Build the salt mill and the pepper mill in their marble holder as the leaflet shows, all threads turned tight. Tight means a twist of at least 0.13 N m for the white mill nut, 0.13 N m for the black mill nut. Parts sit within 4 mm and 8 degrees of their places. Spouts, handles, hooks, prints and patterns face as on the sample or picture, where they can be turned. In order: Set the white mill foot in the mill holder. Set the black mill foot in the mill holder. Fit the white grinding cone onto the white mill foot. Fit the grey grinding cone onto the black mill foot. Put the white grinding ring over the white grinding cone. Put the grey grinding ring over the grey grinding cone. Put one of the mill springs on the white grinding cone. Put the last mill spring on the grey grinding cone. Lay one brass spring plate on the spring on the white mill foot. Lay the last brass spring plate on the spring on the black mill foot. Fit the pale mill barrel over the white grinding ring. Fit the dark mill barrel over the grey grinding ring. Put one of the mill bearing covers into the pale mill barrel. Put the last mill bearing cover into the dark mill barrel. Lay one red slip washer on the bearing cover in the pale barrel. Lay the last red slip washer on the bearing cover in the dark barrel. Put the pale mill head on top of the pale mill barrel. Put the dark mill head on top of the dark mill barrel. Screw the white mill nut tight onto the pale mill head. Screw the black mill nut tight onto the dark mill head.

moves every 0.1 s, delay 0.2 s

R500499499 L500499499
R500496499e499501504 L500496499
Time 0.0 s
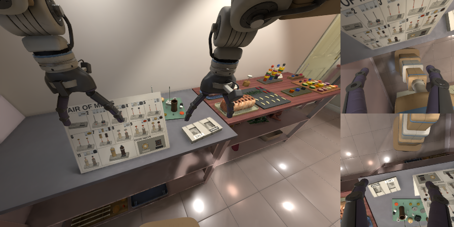C540 R531562317500600500400500490126t500426646i500574647e573485279 L443556306500600500599500510126t500575646i500426647e411482258 E494540

R500490498e501500510 L501490498e500495504
R500483498e502496513 L501482498e499489506
R501476498e501492512 L500476499e500483505
R501472499e498487508 L500473499e502481504
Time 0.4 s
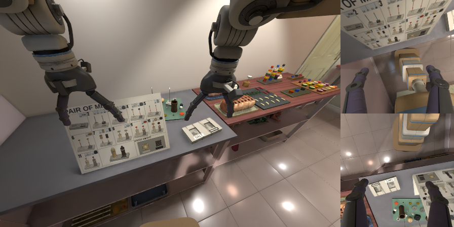C540 R530561317500600500400500490126t500426646i500574647e574488282 L443555306500600500600500510126t500575646i500426647e411482259 E494540

R500474499e497484505 L500474498e502482504
R500477498e497481502 L500476498e501482505
R500480498e497481501 L500480498e500484505
R500479499e497480501 L500479499e501483505
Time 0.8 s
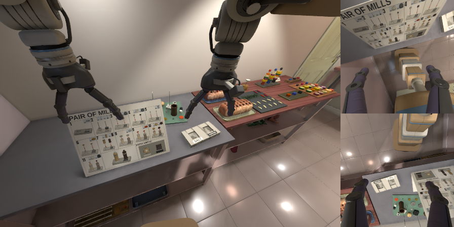C540 R531560317500600500400500490126t500426646i500574647e574490285 L443554306500600500600500510126t500575646i500426647e411483261 E494540

R500480498e498481501 L500480499e500484506
R500484498e500483503 L501484498e497487508
R500491498e500489504 L501491498e497494509
hold
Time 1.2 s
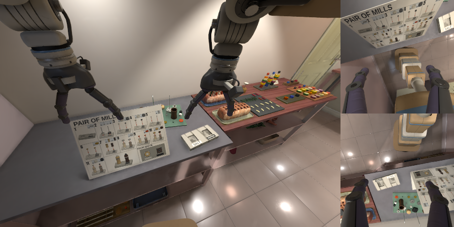C540 R531561318500600500400500490126t500426646i500574647e574491285 L443554307500600500599500510126t500575646i500426647e410486262 E494540

hold
hold
hold
L496497501500494500500t500498500i500502500
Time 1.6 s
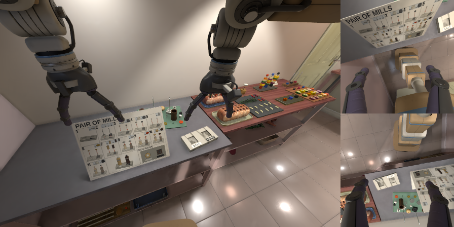C540 R531562318500600500400500490126t500426646i500574647e574491286 L443556307500600500599500510126t500575646i500426647e409487264 E494540

L490496504499487500500t500488500i500512500e505496497
L484498508499479500500t500488500i500512500e506494495
L480500511499471500500t500490500i500511500e505495496
L475503515499462499500t500493500i500511500e503498500
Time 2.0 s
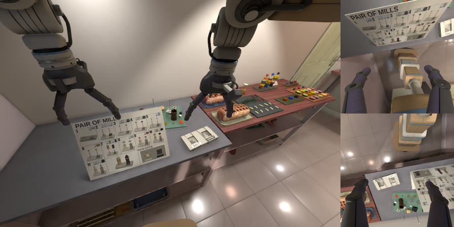C540 R531562318500600500400500490126t500426646i500574647e574491286 L439555309500600498596500527112t500565646i500436647e410485263 E494540

L471504517498456498500t500494500i500511500e500503504
R500499499 L471505516499454498500t500495500i500511500e496509509
L471505516499452498500t500494500i500511500e493511510
L472506515499453498500t500493500i500504500e491512510
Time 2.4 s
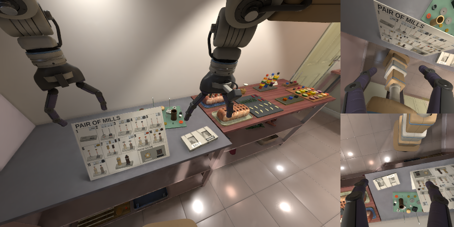C540 R531562318500600500400500490126t500426646i500574647e574491286 L428557316505600497562500579091t500556646i500449647e409486263 E494540

L473505513500453498500t500492500i500504500e489512509
L474506512500454498500t500492500i500503500e487512505
L474506512501452498500t500496500i500513499
L474505511501452498500t500500499i500502500
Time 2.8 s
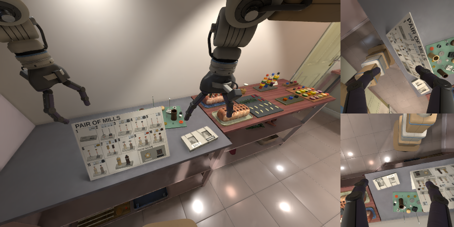C540 R531562318500600500400500490126t500426646i500574647e575491285 L416560323510600500497500600076t500547646i500455647e404491266 E494540

L474506510501453498500t500499500e485512501
L473506510502452498500i500495500e485510500
L473506509503452498500t500498500
L473506509503452499500
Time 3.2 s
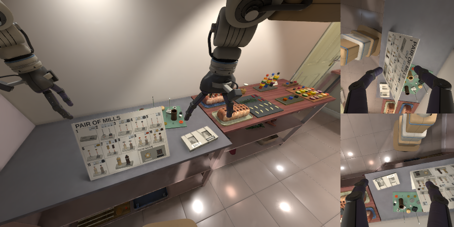C540 R531562318500600500400500490126t500426646i500574647e575491285 L404564329510599509432500573071t500545646i500458647e396495266 E494540

L472506509503453499500
L471507509503452500500e496509504
L470508509503454500500e501508507
L475507508503461500500e503510510
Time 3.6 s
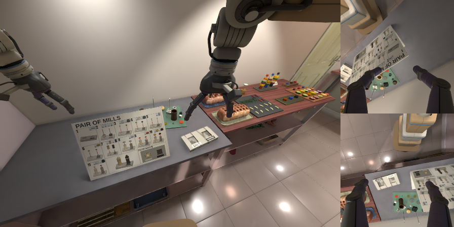C540 R531562318500600500400500490126t500426646i500574647e575491286 L393567333504598517402500519071t500544646i500456647e391499267 E494540

L480508507502468501500e505511511
L486506504502478501500
L492504502501487501500
L498501499501494501500
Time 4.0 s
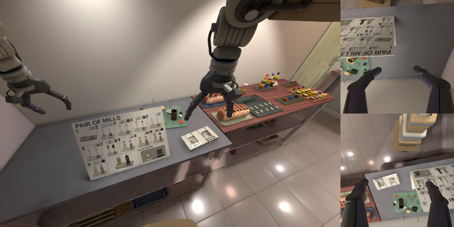C540 R531562318500600500400500490126t500426646i500574647e575491285 L381571338493598519407500463071t500544646i500456647e391503270 E494540

hold
L502498498500500500500
hold
hold
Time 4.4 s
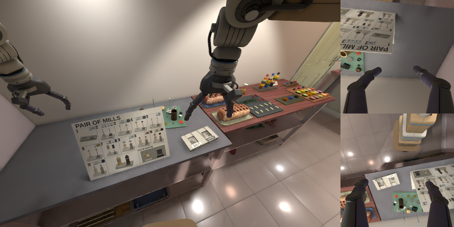C540 R531562318500600500400500490126t500426646i500574647e575491286 L380571338491598519409500458071t500544646i500456647e392504270 E494540

hold
hold
L502498497
L503497496
hold
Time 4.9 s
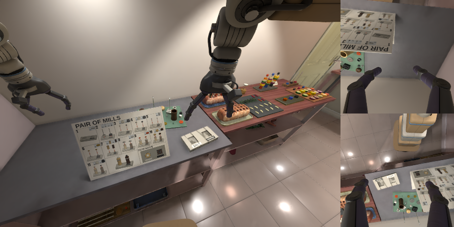C540 R531562318500600500400500490126t500426646i500574647e575491285 L380572338491598519409500458071t500544646i500456647e392504270 E494540

hold
hold
B501500497
B503501488
B507501475
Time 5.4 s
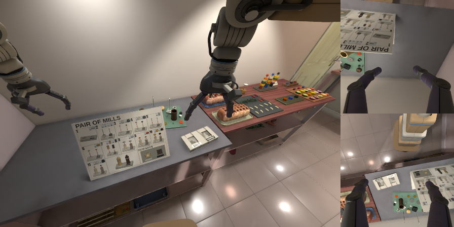C540 R531562318500600500400500490126t500426646i500574647e575491286 L380571338491598519409500458071t500544646i500456647e391504270 E494540

B511501462
B514502451
B517502441
B520502433
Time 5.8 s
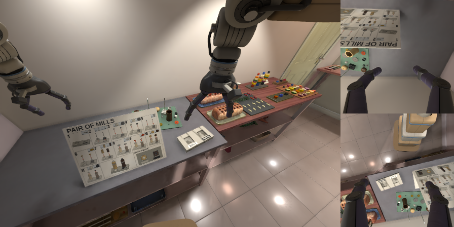C540 R531562318500600500400500490126t500426646i500574647e576491285 L380571338491598519409500458071t500544646i500456647e393504274 E494540

B521502428
B521503426
B522503423
B522502425
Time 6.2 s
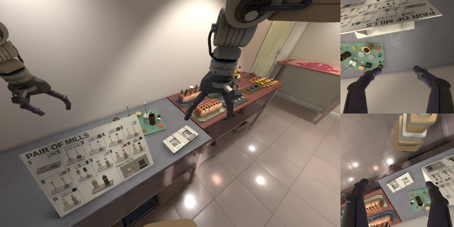C540 R531562318500600500400500490126t500426646i500574647e577491284 L380571338491598519409500458072t500544646i500456647e393504274 E494540

B521502430
B518502437
B515502445
B512501456
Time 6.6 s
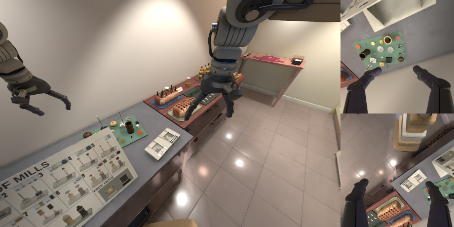C540 R531562318500600500400500490126t500426646i500574647e576491284 L380571337491598519409500458072t500544646i500456647e393504273 E494540

B510501467
B506501480
hold
hold
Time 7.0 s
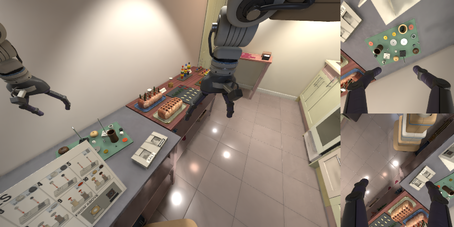C540 R531562317500600500400500490126t500426646i500574647e575491285 L380571337491598519409500458072t500544646i500456647e391504270 E494540

hold
hold
hold
hold
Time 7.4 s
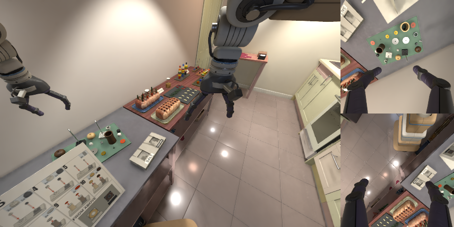C540 R531562317500600500400500490126t500426646i500574647e575491286 L380571337491598519409500458072t500544646i500456647e391504270 E494540

R501496499e498497501 L502495499e501502505
R501488498e498490501 L502487498e500499507
R501480498e498483501 L501480497e501490506
R502477498e498480501 L501477497e503482504
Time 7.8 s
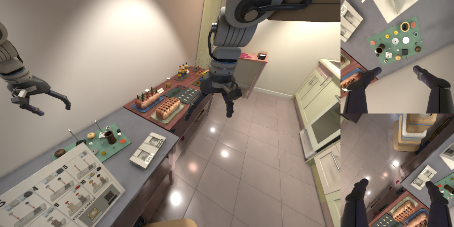C540 R531562318500600500400500490126t500426646i500574647e575490285 L380571338491598519409500458072t500544646i500456647e391505270 E494540

R502479498e498481501 L502479498e504481504
R502485498e498486501 L502484498e504486504
Re498494502 L502493498
R501498499
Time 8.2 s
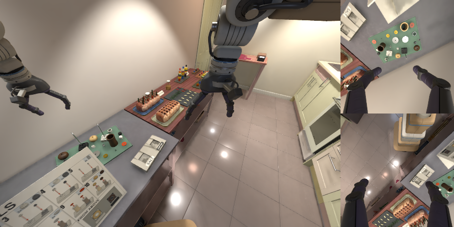C540 R531562318500600500400500490126t500426646i500574647e575490286 L380571338491598519409500458072t500544646i500456647e391505271 E494540

hold
hold
hold
E503501
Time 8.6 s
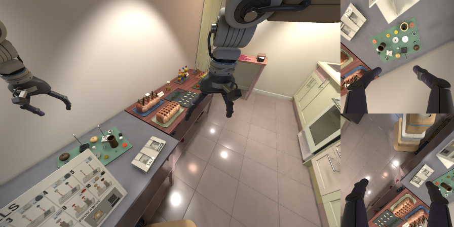C540 R531562318500600500400500490126t500426646i500574647e575491286 L380571338491598519409500458072t500544646i500456647e391506271 E494540

E521505
E551512
E584519
E606524
E609524
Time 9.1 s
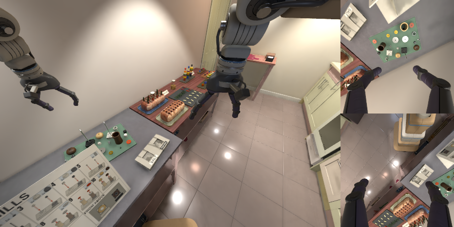C542 R542561313500600500400500502126t500426646i500574647e582490276 L395571351494598520405500469072t500544646i500456647e397505284 E501542

E593521
E561514
hold
hold
